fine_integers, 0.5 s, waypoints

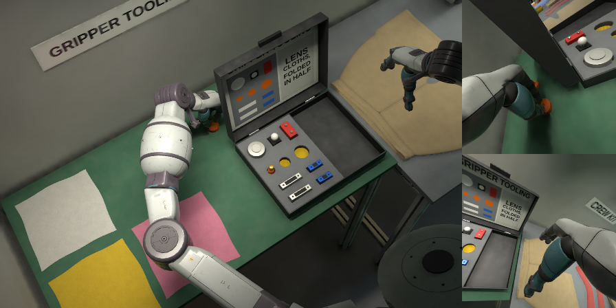R 705 -201 328, 0 0 -100, 100 0 0, 119, tips 21 -14 152, 30 130 154, 6 130 155. L 931 298 43, 0 0 -100, -46 89 0, 0, tips 21 -44 153, 24 -73 155, 9 -54 86. Base. Camera -17 433 1490, 48 -10 -87, -27 -96 -4
70523,-20115,32800,-22209,-22215,3,11900,2126,-1355,15192,2996,12958,15361,573,13027,15451,93065,29841,4290,7473,-30485,-62,0,2114,-4408,15326,2449,-7327,15479,867,-5429,8556,0,0,0

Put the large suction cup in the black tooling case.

70513,-20110,32786,-22206,-22214,3,11900,2125,-1353,15192,2996,12954,15362,572,13023,15453,91680,32307,7290,7471,-30484,-64,0,2221,-5308,15084,2575,-6431,15216,870,-5435,7923,0,0,0
